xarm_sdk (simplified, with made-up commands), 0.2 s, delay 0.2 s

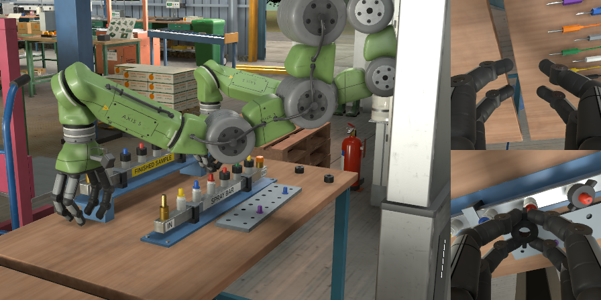R 494 -98 147, 0 0 -100, -26 -96 0, 3, tips 19 -11 146, 18 9 146, -18 10 146, -18 -13 146. L 426 495 204, 0 0 -100, 17 99 0, 28, tips 18 22 147, 18 -22 146, -18 -22 147, -18 22 147. Base. Camera -379 1342 633, 48 -84 -26, -87 -50 0
right.set_servo_cartesian([493.8, -97.8, 147.0, 179.9, -0.1, -15.3])
right.set_gripper_position(22)
right.move_thumb(18.9, -10.6, 145.9)
right.move_index(18.4, 8.7, 145.6)
right.move_middle(-18.4, 10.2, 145.7)
right.move_ring(-18.4, -12.8, 145.6)
left.set_servo_cartesian([426.1, 494.5, 203.6, -179.9, 0.0, 170.4])
left.set_gripper_position(191)
left.move_thumb(18.4, 22.1, 146.7)
left.move_index(18.4, -22.2, 146.2)
left.move_middle(-18.4, -22.1, 146.7)
left.move_ring(-18.4, 22.1, 146.5)
base.move(0.0, 0.0, 0.0)

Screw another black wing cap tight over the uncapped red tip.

right.set_servo_cartesian([497.6, -104.6, 146.2, 179.9, -0.6, -10.6])
right.set_gripper_position(0)
right.move_thumb(17.9, -4.6, 142.9)
right.move_index(18.4, -1.3, 141.7)
right.move_middle(-18.4, 1.2, 141.7)
right.move_ring(-18.4, -3.8, 141.6)
left.set_servo_cartesian([425.9, 494.8, 203.8, -179.9, 0.0, 170.4])
left.set_gripper_position(192)
left.move_thumb(18.4, 22.8, 147.0)
left.move_index(18.4, -21.6, 146.1)
left.move_middle(-18.4, -22.1, 146.0)
left.move_ring(-18.4, 22.3, 145.9)
base.move(0.0, 0.1, 0.0)
